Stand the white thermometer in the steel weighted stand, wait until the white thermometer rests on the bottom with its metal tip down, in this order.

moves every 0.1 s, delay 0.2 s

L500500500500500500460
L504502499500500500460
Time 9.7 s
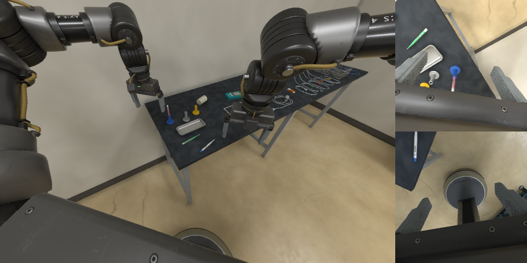C547 R540590324500600500597500474110e593507295 L450591368500600500403500526110e403515329

L511504497501501499460e505495500
L523510493503504497500e504500502
L537516490506507494460
L546522488509510492460
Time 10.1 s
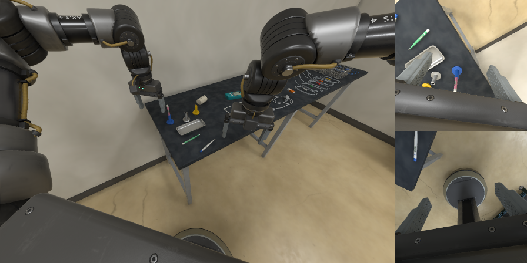C547 R540590324500600500597500474110e593507295 L454593367502600502404501528080e405515330

L550525488512512491470
L551529487513513490500
L550530487513512491500e512518512
L549533488513513491500
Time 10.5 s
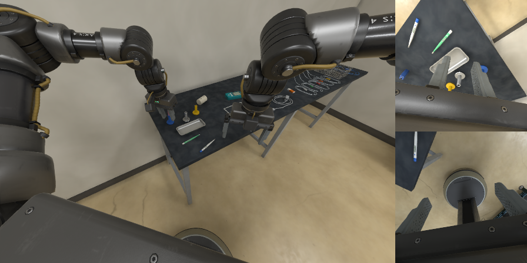C547 R540590324500600500597500474110e593507295 L474603362514598516410506543036e407522334

L547534489514513492500
L545537489515512492500
L543539490516512492500
L538540491515511493500e525541513
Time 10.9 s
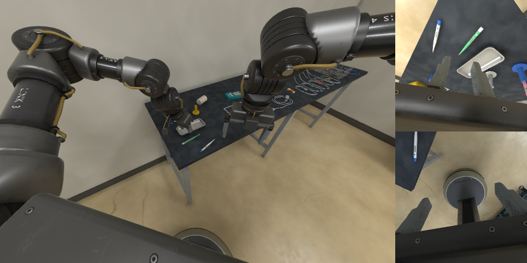C547 R540590324500600500597500474110e593507295 L493617357529591530420506560036e416533340

L532538492512508495500e524539510
L524532493508505497500e520533507
L516523496
L507513498
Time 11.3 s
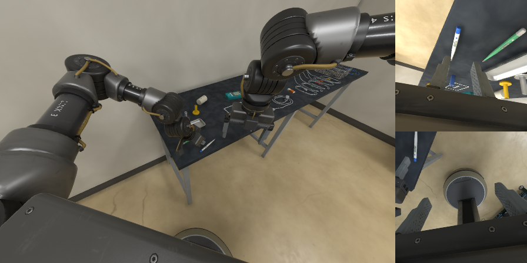C547 R540590324500600500597500474110e593507295 L507633353539583540428500569036e426548344

L502505499
hold
hold
hold
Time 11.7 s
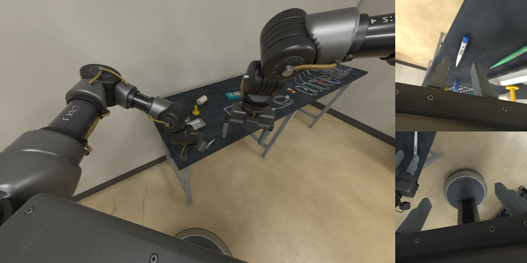C547 R540590324500600500597500474110e593507295 L509636353540582541428500570036e428552345

L503505504500500500490
L506511507
L507516507
L505518505
L503515502
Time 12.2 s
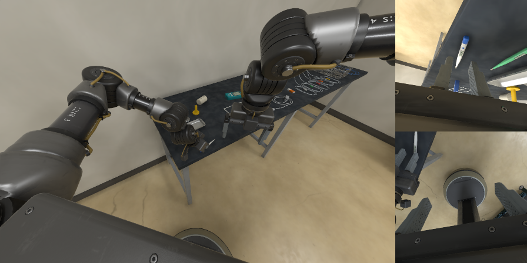C547 R540590324500600500597500474110e593507295 L511639355540582541428500570026e429555345

L501510500
hold
hold
L500500500
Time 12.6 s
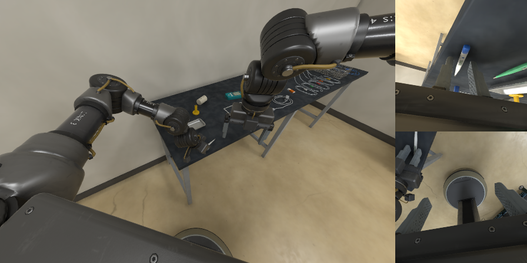C547 R540590324500600500597500474110e593507295 L512645356540582541428500570026e430560345

L500500500500500500474
hold
hold
hold
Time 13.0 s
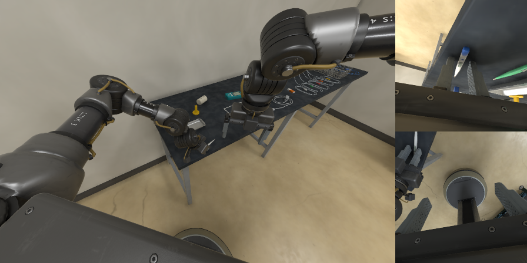C547 R540590324500600500597500474110e593507295 L512645356540582541428500570010e430560345

hold
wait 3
L500492500
L500483501501501501500e502484501
L498471504506507505500e506469502
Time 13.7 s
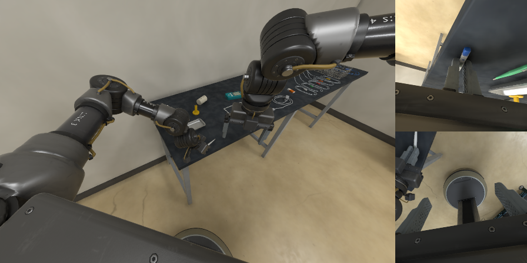C547 R540590324500600500597500474110e593507295 L512644356540582541428500570008e429559345

L496463507512515511500
L495463510517521518500
L495467512520525522500
L494472513521527525500
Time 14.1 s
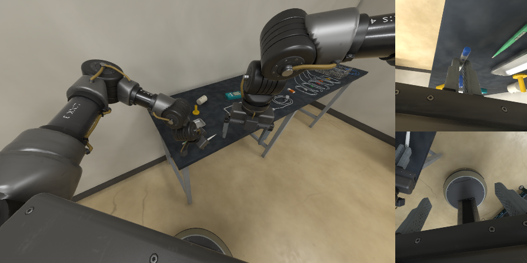C547 R540590324500600500597500474110e593507295 L510630358537581546444480580008e433545345

L493474515521527526500
L492474517520526527500e518468493
L491475518519526528500e516469492
L491477519517525528500e514473492
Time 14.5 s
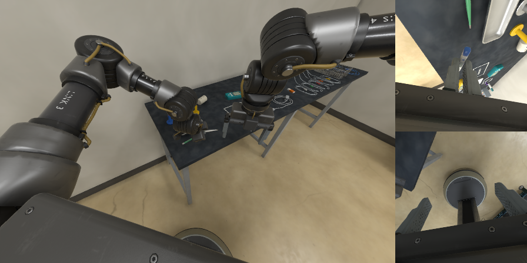C547 R540590324500600500597500474110e593507295 L507619364528577557492442581008e440531343

L491479521517525530500
L490481523516524531500
L489482523515523532500
L489484524514523533500
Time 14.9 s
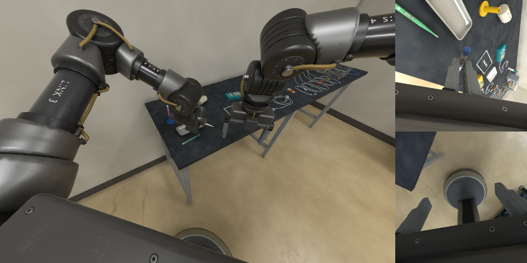C547 R540590324500600500597500474110e593507295 L504611373519572567545433559008e445522340

L489487524513522533500
L488489526512522534500e505500499
L487492527511521535500
L486496527510519533500
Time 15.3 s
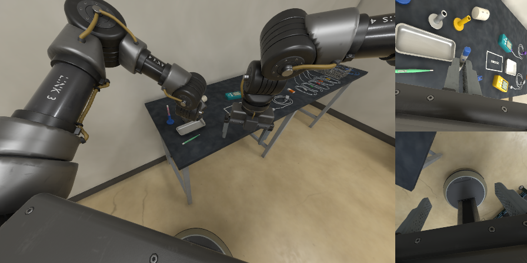C547 R540590324500600500597500474110e593507295 L499605383509565576587458526008e448518338

L488497526508516530500e501510504
L490499522505510520500
L492501517503505510500
L495502509501502504500
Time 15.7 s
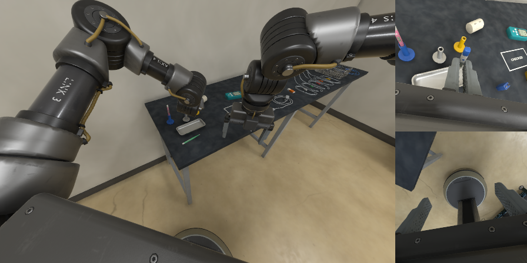C547 R540590324500600500597500474110e593507295 L494603394501558581600495502008e448521339

hold
L500499500
hold
hold
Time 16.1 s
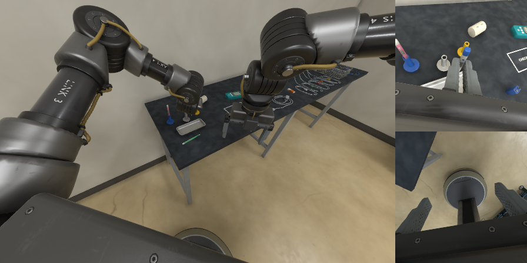C547 R540590324500600500597500474110e593507295 L493604396500558582600499500008e447522340

L496500505e490507503
L492499512e480512505
L485499521
L481500528e470513504
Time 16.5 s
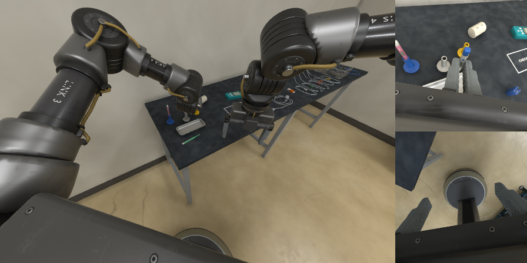C547 R540590324500600500597500474110e593507295 L491604399500558582600499501008e443524341

L482503528501501500500e470517504
L484506524e476516503
L490508516
L496508507
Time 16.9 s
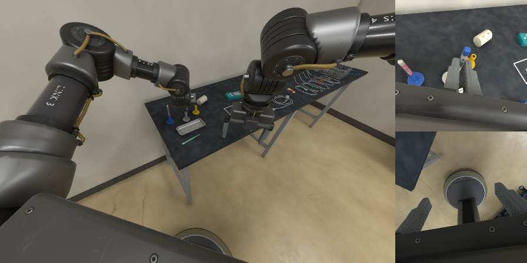C547 R540590324500600500597500474110e593507295 L484605410500557582600499500008e433530342

L499508502
L500508500
L500509499
L500511499
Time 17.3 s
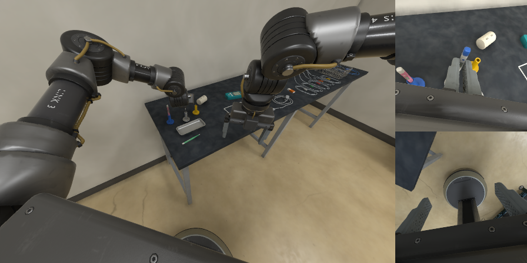C547 R540590324500600500597500474110e593507295 L483608412501557582600499500008e431533343

L500514500
L500516500
L500518500
L500519499e499517503
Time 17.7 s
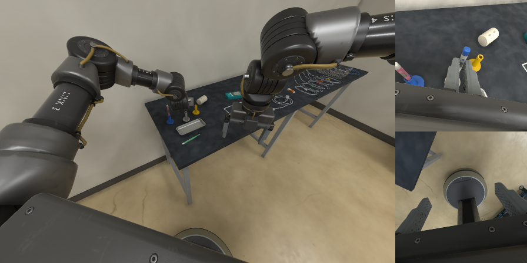C547 R540590324500600500597500474110e593507295 L483614412501557582600499500008e432537344

L500517499e494520502
L500515500
L500512500
L500508500
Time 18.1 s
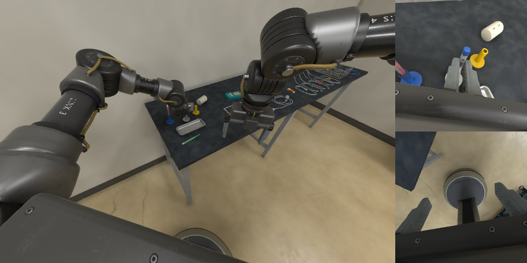C547 R540590324500600500597500474110e593507295 L483621412501557582600499500008e431544345

hold
hold
L500500499
hold
hold
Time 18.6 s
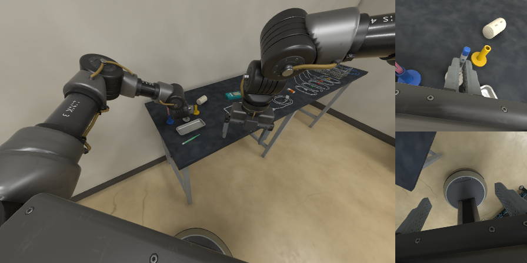C547 R540590324500600500597500474110e593507295 L483623412501557582600499500008e431545345

hold
L500500500500500500522
hold
hold
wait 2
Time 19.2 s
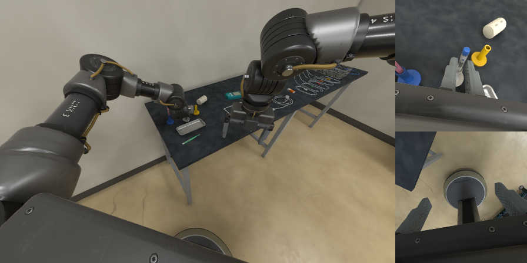C547 R540590324500600500597500474110e593507295 L483624412501557582600499500029e431546345

hold
L500498496
L500496490
L500492478
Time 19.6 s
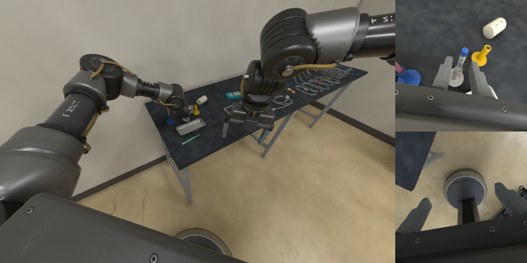C547 R540590324500600500597500474110e593507295 L483623411501557582600499500030e431545345

L500486465
L501478457e505483498
L501472456e517471497
L501472464e524461494
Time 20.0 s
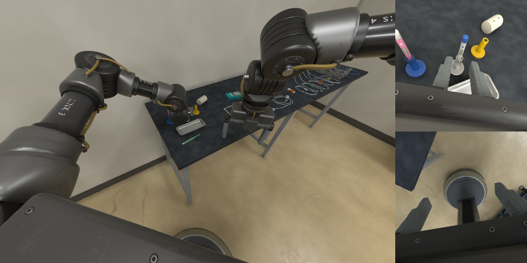C547 R540590324500600500597500474110e593507295 L483618398501557582600498499030e431542344

L501478475e524463493
L500486486e517474494
L499494495e509488497
hold
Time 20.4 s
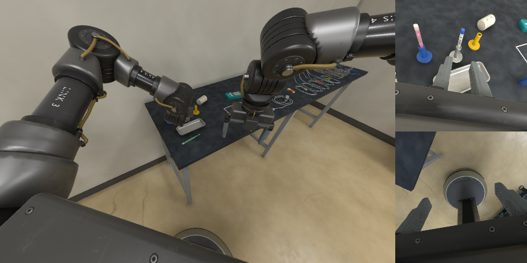C547 R540590324500600500597500474110e592507295 L483609387501557582600498499030e438528342

hold
hold
hold
hold
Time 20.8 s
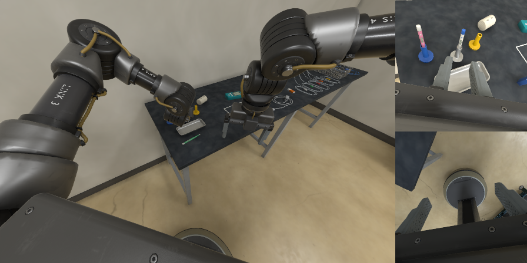C547 R540590324500600500597500474110e593507295 L483609387501557582600499500030e439527342

L500500499
L500500499
hold
hold
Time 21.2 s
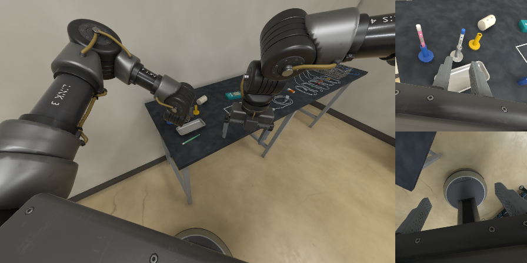C547 R540590324500600500597500474110e593507295 L483609387501557582600499500030e439527342

hold
hold
hold
hold
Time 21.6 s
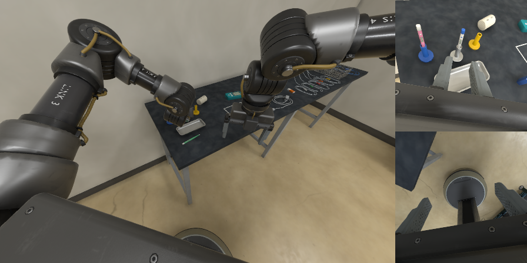C547 R540590324500600500597500474110e593507295 L483609387501557582600499500030e439527342

hold
hold
hold
hold
